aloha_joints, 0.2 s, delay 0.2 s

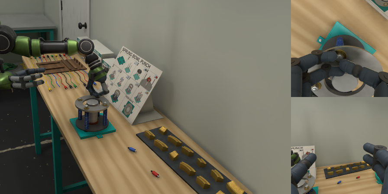R joints -63 -53 126 -116 -44 -160, 331 -177 359, 95 -26 17, -28 -96 9, 86, tips 0 -52 146, 12 51 146, -12 51 147. L joints -16 23 68 30 -64 129, 619 18 133, -1 1 -100, 50 -87 -1, 0, tips 0 8 128, 12 -12 132, -12 2 126. Torso joints 838. Base. Camera 149 -1189 783, 47 77 -44, 87 -48 9
[-0.274, 0.399, 1.188, 0.519, -1.111, 2.250, 0.00, 0.000, 0.008, 0.128, 0.012, -0.012, 0.132, -0.012, 0.002, 0.126, -1.107, -0.922, 2.196, -2.018, -0.762, -2.800, 0.68, 0.000, -0.052, 0.146, 0.012, 0.051, 0.146, -0.012, 0.051, 0.147, 0.838, 0.000, 0.000, 0.000]

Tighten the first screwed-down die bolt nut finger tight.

[-0.238, 0.471, 1.072, 0.673, -1.320, 1.831, 0.00, 0.000, -0.006, 0.117, 0.012, 0.007, 0.119, -0.012, 0.007, 0.123, -1.104, -0.922, 2.196, -2.019, -0.760, -2.799, 0.68, 0.000, -0.052, 0.146, 0.012, 0.051, 0.146, -0.012, 0.051, 0.146, 0.838, 0.000, 0.000, 0.000]
